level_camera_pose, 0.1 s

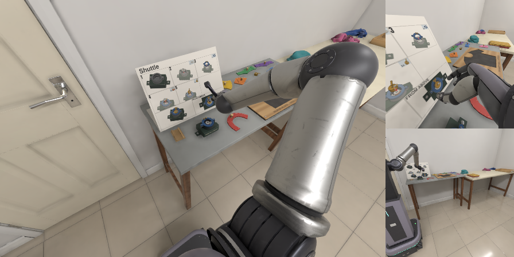R 95 442 566, -48 67 57, 76 -1 65, 23, tips 13 15 105, 13 65 106, 6 36 63, -8 34 55. Base. Camera 1394, 0 76 65, 100 0 0
R524611391452567557576499565023t500500500i500500500m500500500r500500500 B500500500

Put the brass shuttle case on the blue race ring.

R527604406451562562578499563024
